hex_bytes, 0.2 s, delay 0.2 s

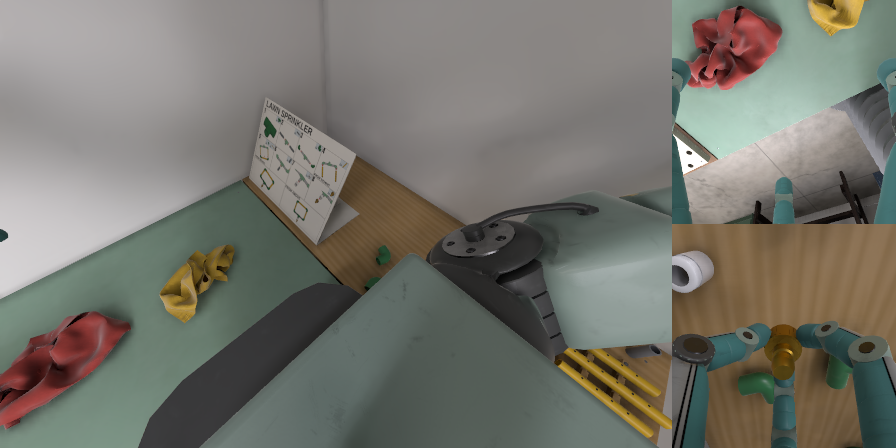R 463 531 180, -1 100 0, -98 -1 -20, 23, tips 0 -20 146, 16 10 146, -17 10 146. L -496 232 106, 0 100 0, 75 0 66, 142, tips 0 82 147, 71 -41 147, -71 -41 147. Base. Head -41 53. Camera 600, 0 80 60, 100 0 0

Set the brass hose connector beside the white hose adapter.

81F7EA8A8800800800F0E8007F380180D80780B7F2803806800800800800800800000800800800800800800800800800800800800800800
